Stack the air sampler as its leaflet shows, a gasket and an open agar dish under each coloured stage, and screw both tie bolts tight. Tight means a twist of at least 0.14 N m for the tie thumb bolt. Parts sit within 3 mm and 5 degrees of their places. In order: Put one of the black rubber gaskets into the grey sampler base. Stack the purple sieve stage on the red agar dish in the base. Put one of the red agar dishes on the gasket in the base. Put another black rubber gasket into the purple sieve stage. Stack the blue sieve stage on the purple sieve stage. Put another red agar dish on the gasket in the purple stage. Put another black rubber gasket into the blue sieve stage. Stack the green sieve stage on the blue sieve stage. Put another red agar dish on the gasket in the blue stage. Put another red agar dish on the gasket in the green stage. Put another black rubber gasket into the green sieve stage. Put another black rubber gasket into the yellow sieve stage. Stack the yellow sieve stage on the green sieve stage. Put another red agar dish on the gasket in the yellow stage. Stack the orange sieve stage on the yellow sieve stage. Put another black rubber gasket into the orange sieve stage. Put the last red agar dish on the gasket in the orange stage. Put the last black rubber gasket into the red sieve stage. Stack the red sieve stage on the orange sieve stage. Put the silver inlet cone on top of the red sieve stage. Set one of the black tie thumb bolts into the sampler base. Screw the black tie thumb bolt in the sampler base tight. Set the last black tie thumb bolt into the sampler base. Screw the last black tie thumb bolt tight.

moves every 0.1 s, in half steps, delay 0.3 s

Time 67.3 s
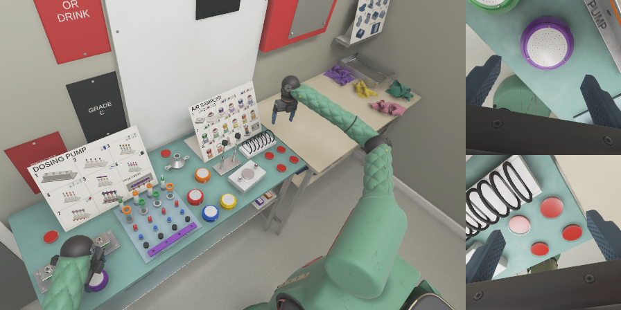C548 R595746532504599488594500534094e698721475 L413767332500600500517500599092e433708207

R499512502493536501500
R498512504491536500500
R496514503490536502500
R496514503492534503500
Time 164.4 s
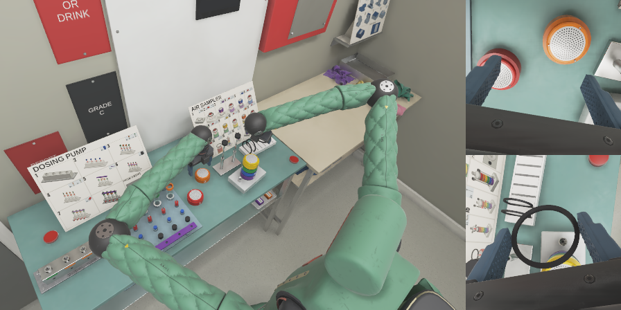C548 R561730482530582549586500449075e662647473 L493760452501600500575500566092e434712340

R478526455527492487500
R483524464519494490500
R491520475510496494500 L499496497
R497510485505498498500
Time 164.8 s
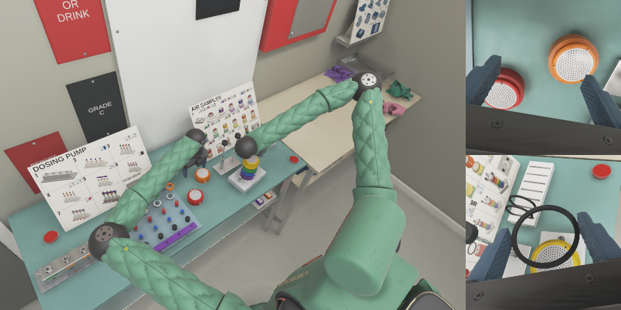C548 R555734471535562570590500456075e641641471 L487767454500600500576500565092e434714339

R499500493
hold
hold
hold
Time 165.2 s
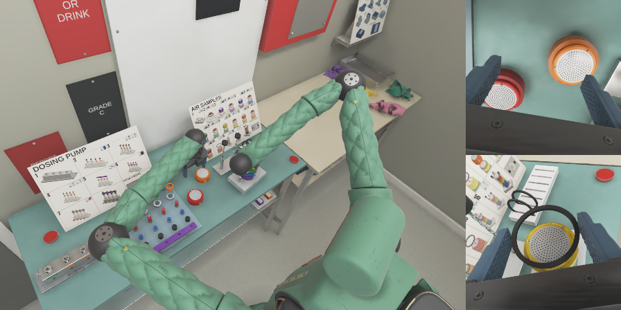C548 R552739465535553577591500459075e628641471 L487767454500600500576500565092e434714339

hold
R501498498 L501498498
R500498500
L501498498
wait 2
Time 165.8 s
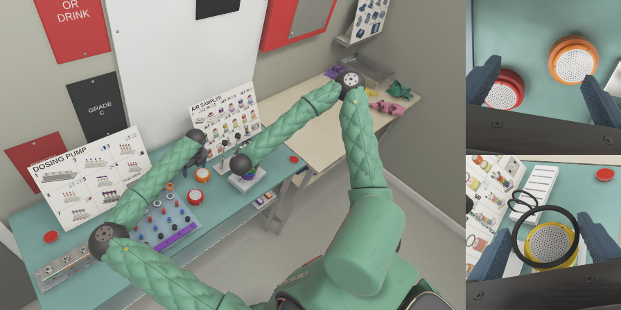C548 R552739465535553577591500459075e628641471 L487767454500600500576500565092e434714339

hold
R500512496e480510503
R502528496
R502528496
R501522498
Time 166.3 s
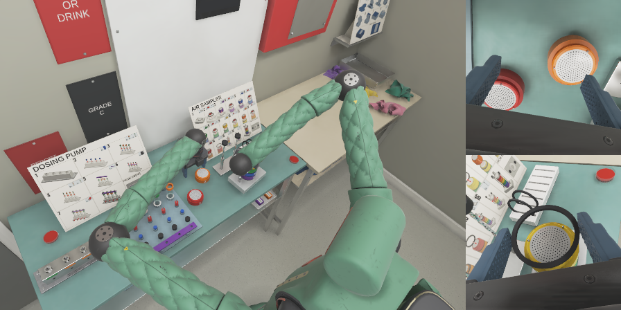C548 R552739466535553577591500459075e628642471 L487767454500600500576500565092e434714339

R499516497 L501496498
R500514496
R500508496
R501502498500500500514
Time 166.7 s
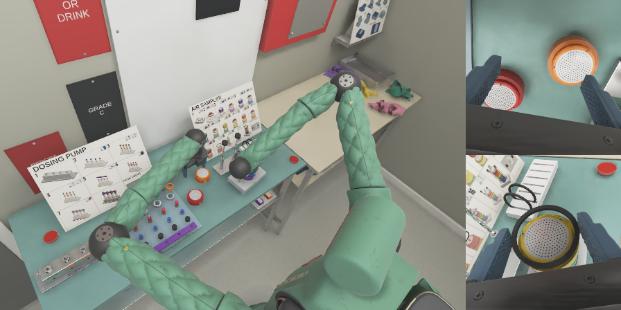C548 R552745466535553577591500459075e625644472 L487767454500600500576500565092e434714339

R501498498500500500513
hold
hold
hold
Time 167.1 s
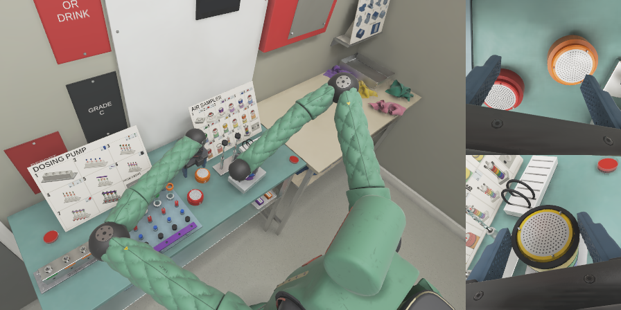C548 R552748466535553577591500459079e624646473 L487767454500600500576500565092e434714339

hold
R499482497
R501466498
R504452502494494503500e537480494
R506442510486486506482e573476495 L504496497
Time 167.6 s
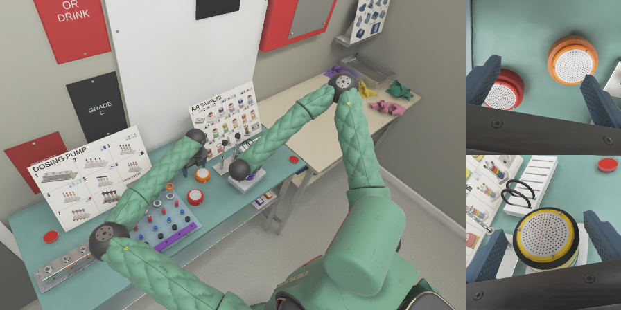C548 R552747466535553577591499459088e624646473 L487767454500600500576500565092e434714339

R510434514480480508500e598484497 L515496501
R512430515476478508500e612492497 L528496508
R516430517474476507500e615502497 L541498512
R517430520474476507500e617512496 L546498515
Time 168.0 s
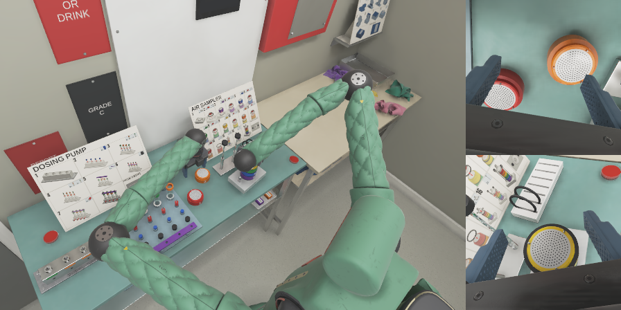C548 R553736467528560575594499466088e635641471 L487767454500600500576499565092e434714339

R523436521474476507500e614522494 L539498511
R528442519475474505500 L527498505
R533446519474474502500 L512496499500500500500
R538450522475474500500 L504496497
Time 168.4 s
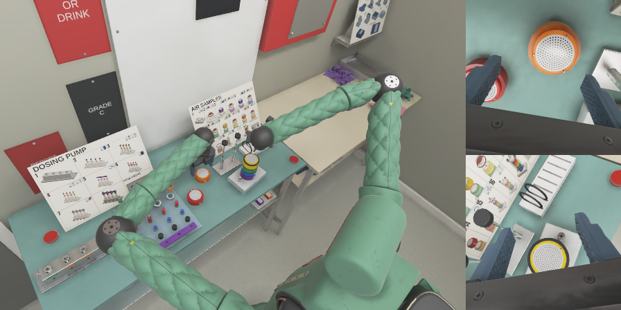C548 R556723471514573567598499481070e662640469 L495767457500600500576500565092e437715345

R544458523475474500500
R551466527476474499500e585550488
R558474528477474497500e574550487
R560482527479472496500e566556490
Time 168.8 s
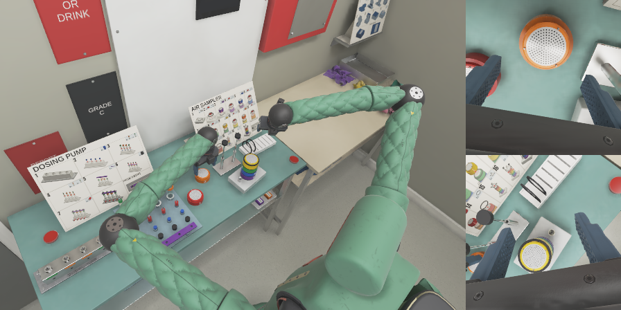C548 R565711477499587550600500503070e687647467 L499767458500600500576500565092e439715347

R567490531482470495500e568560486
R575500534487468495500e567566483
R575512534488466496500e560572484
R573520533489466494500e554566483
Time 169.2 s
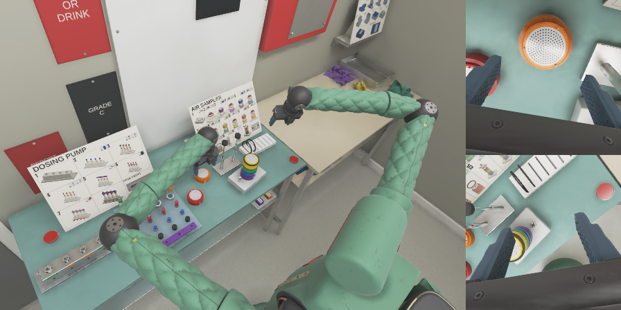C548 R578706484491594533597500525070e707659463 L499767458500600500576500565092e439715347

R569536532490466493500e547562484
R562548528492466494500e537558485
R553562523492466494500e532554487
R546572520492466494500e521546491
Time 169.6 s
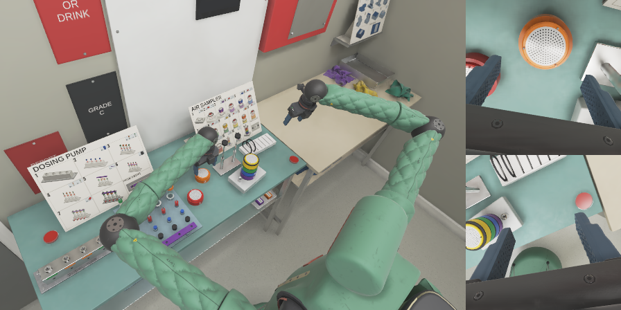C548 R595711493488597521587500549070e722675458 L499767458500600500576500565092e438715347

R537580515493464492500e515530492
R529584509493466492500e505522498
R521588507494466490500
R518594505496466491500
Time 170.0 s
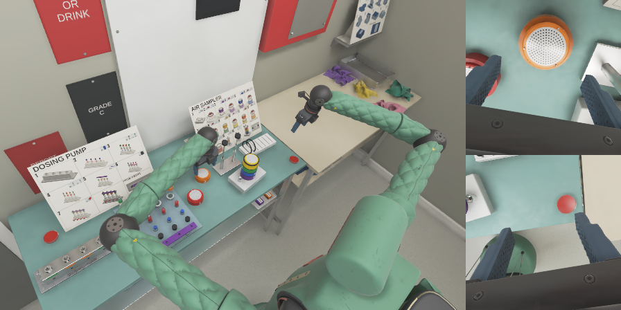C548 R606726499488599511571500571070e731688454 L499767458500600500576500565092e438715347

R516600504496466491500
R516600504496466491500
R516594504496470491500
R514586503497474492500e480492517
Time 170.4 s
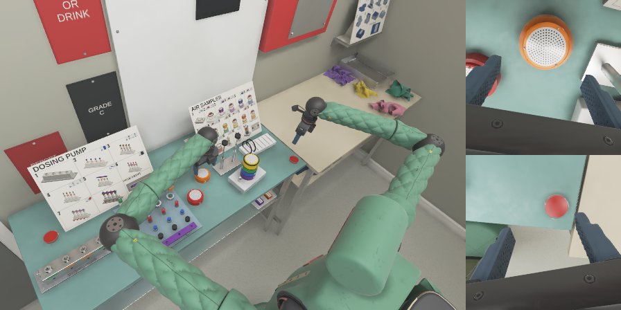C548 R611747501493600504550500587070e733694453 L499767458500600500576500565092e438715347

R511568501498480495500e480494517
R506540501499488497500e484502514
R504520497501494498500
R501502498
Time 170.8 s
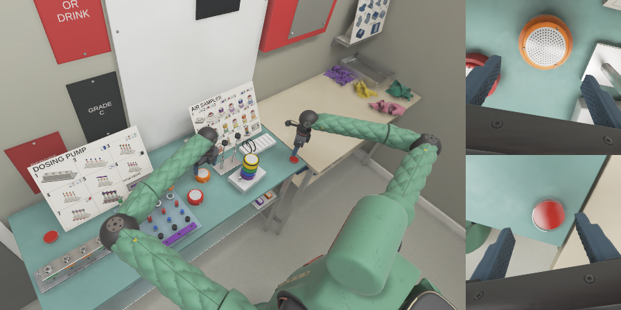C548 R614768502499600500529500596070e732696455 L499767458500600500576500565092e438715347

hold
R500496496500500500500
hold
hold
R509514496 L496512503
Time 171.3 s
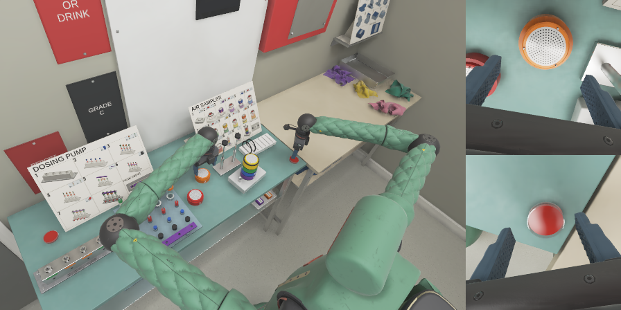C548 R615773502500600500525500597070e731697455 L499767458500600500576500565092e438715347

R516532495e501518503 L491530509
R517542493 L490548511
R514546494 L490554511
R507534495 L493554505e513528514
R503518495500500500478e490504511 L498542499
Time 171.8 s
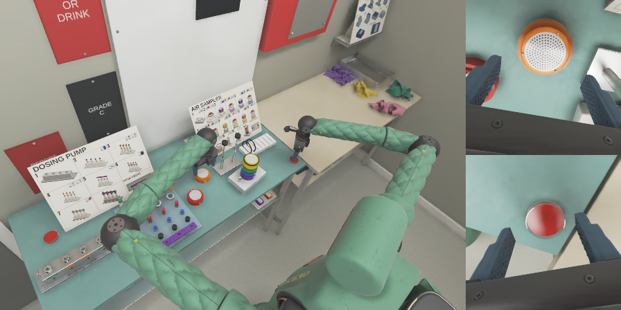C548 R616776502500600500525500597070e732699454 L498771460500600500576500565092e439717347

R500506496e487502511 L497528496
Re487500511 L498516495
L499504497
L501500498
